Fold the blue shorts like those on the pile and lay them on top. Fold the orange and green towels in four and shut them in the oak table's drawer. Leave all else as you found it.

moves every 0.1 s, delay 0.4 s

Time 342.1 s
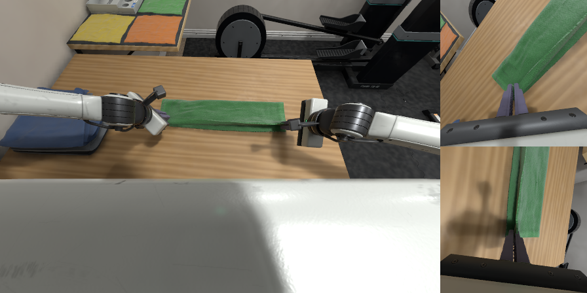C564 R558624339487584553507447585003e629548265 L448624349505582557572537441006e385530287 E500563

R500499494498500500500 L499500492498500501500
R500497492496500501500 L499500487497500500500
R500496489495500501503 L498500484496500500504
R500493488493500501500 L497498482494499500500
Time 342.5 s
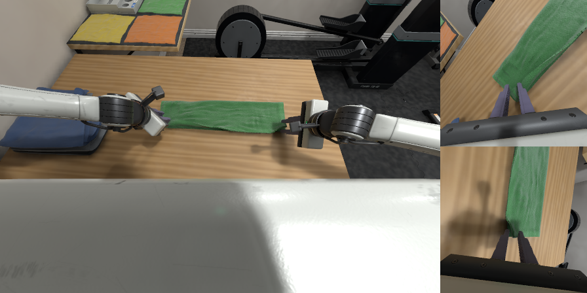C564 R558624338487584553507447585024e629548265 L447623348505583556572536441022e384530286 E500563

R501490487492500500505 L497495480492497500505
R500487488492500500500 L496491482492496499500
R500486490492500501503 L496487485492496498507
R500484493492501501500 L496484490492495498500
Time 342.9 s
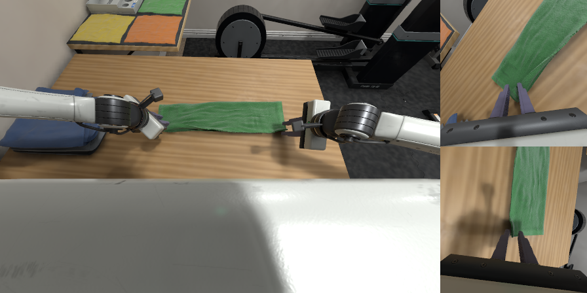C564 R558623335486586549507452587024e630546264 L447623342504585552572534439022e383529285 E500563

R500482496492502500504 L497483494492495499503
R498481498492504500500 L497482497493495499500
R497480499493505500504 L497482498495495499500e501487498
R495481500493505500500 L497482499496494499500
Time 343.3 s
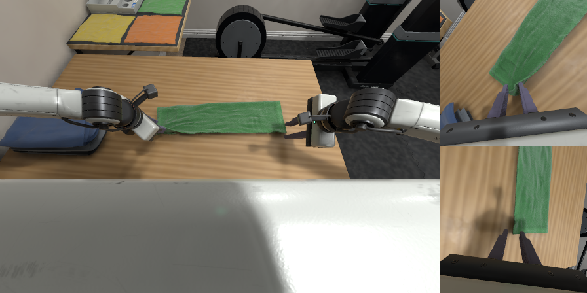C564 R559618330485591538507462592032e630543264 L445620335503591542576526440029e380525282 E500563

R493482501493505500503 L498482500495494499505
R492483504494505500500 L498483501495495498500
R492484505495505500500e489494518 L498484501496496499500
R493486504495504500500e490494516 L499486500497496499500
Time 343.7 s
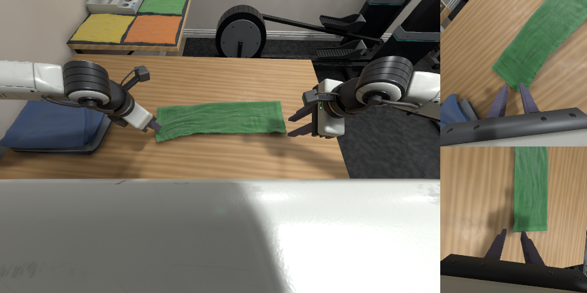C564 R558609328487595529513473595040e629540267 L444612333502594534580518444032e379520280 E500563

R494489504496503500503e492495513 L500489501497497499500
R495493504498502500500 L500493501498498499500
R497495503499502500500 L499495501499499500500
L499497500
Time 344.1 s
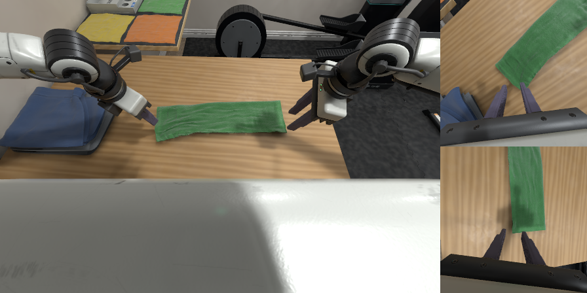C564 R555602330489597520520482596043e625538275 L443604333502596527585513449037e379516279 E500563

hold
R500500500
hold
R499500501
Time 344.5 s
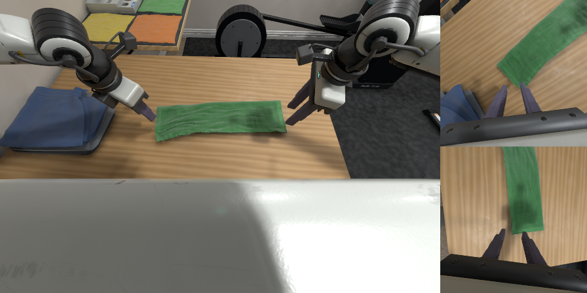C564 R553598331489598517523486596046e623537279 L443600333502597525587510452037e379515279 E500563

R495500502499502500500
R490500505498506499504
R484501508497510499500
R480502510497512500507
R476502511497514500500
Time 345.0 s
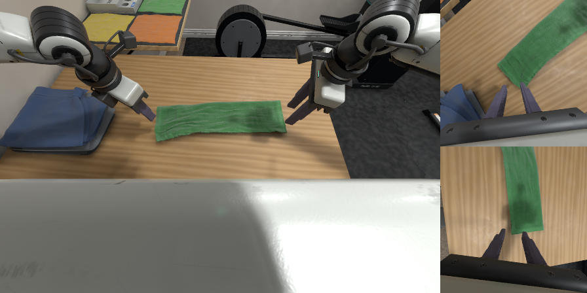C564 R552597331489598517524486596046e622537279 L443600333502597524587511452037e379514279 E500563

R474502512497516500503
R473503512496516500500
R473504512496516500503
R474505511496517500500
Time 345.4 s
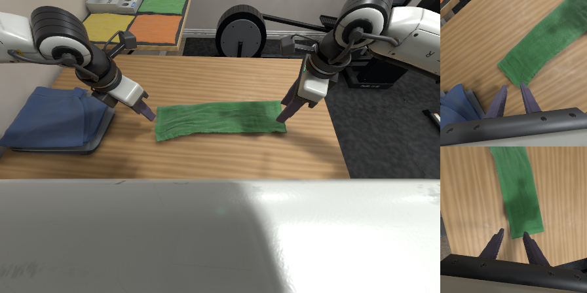C564 R546598334492599514536490593053e616537287 L443600333502597524587511451037e380514279 E500563

R475505510496517500503
R475506509496516500500
R475506509497516500503
R475507509498516500500
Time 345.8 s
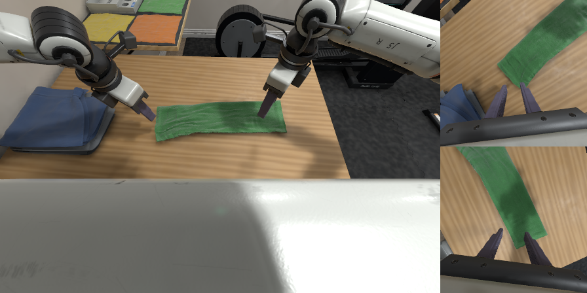C564 R535599339495599509557495582059e603539297 L443600333502597524587511452037e379514279 E500563

R475507509498517500500
R473509509498517500500
R472512510499517500503
R472514509500517499500
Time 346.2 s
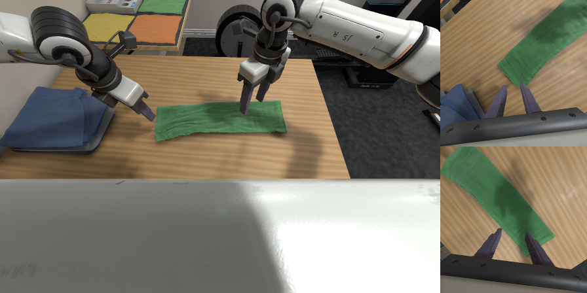C564 R522602344498600504578500563065e587540305 L443600333502597524587511452037e379514279 E500563

R473516508500516499500
R476518507500516500500
R480520506500517500503
R487523504500515500500
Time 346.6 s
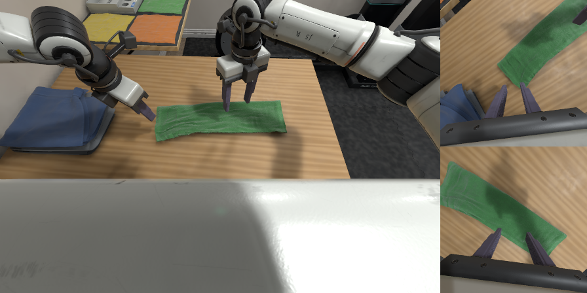C564 R510606348499600501592501540068e573542308 L443600333502597524587511452037e379514279 E500563

R493526503500512500500
R498526501500507500500
R499524500
R500518500
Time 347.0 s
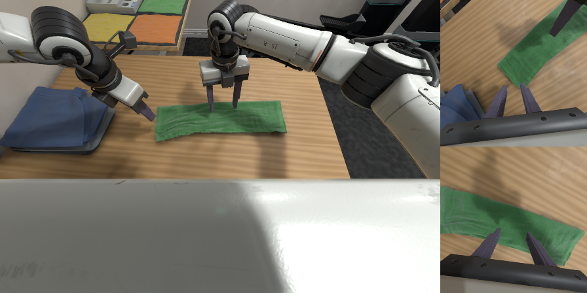C564 R501613351500600500598500519071e564545309 L443600333502597524587511451037e379514279 E500563

R500513500
hold
hold
R500504500500500500492
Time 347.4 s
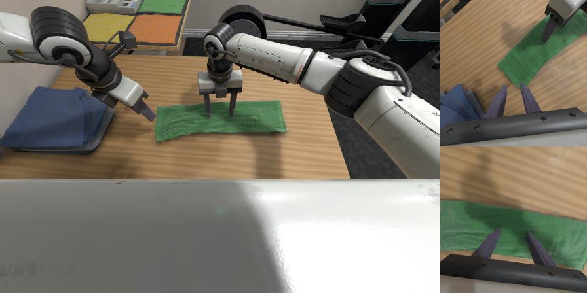C564 R500626351500600500600500507071e560551307 L443600333502597524587511451037e379514279 E500563

hold
hold
hold
hold
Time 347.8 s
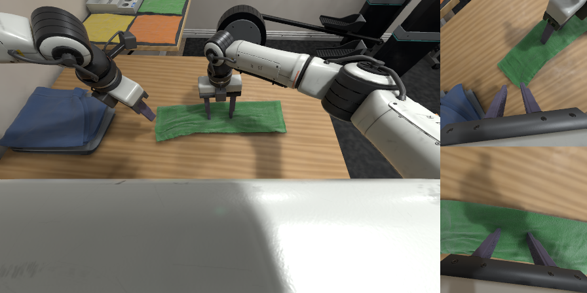C564 R500627351500600500600500508071e560551307 L443600333502597525587511451037e379515279 E500563

hold
R501503500500500500493
hold
hold
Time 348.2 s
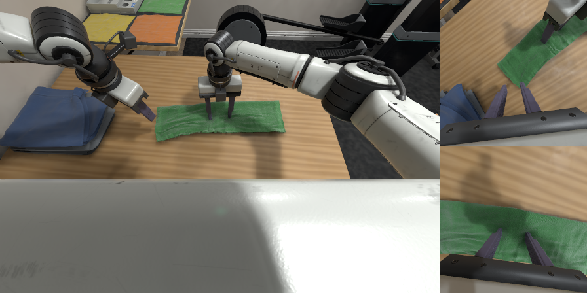C564 R499627351500600500600500508064e560551307 L443600333502597525587511452037e379515279 E500563

hold
R501504500499500500493
hold
hold
hold
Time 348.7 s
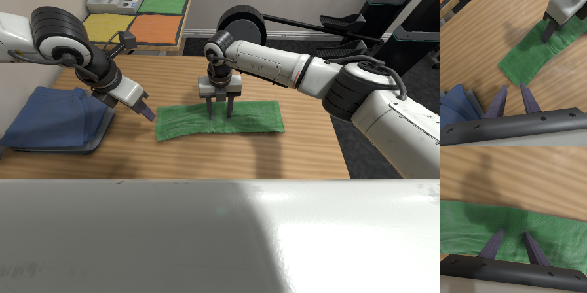C564 R499627351500600500600500508057e560551307 L443600333502597525587511451037e379514279 E500563

R501503500500500500493
hold
hold
hold
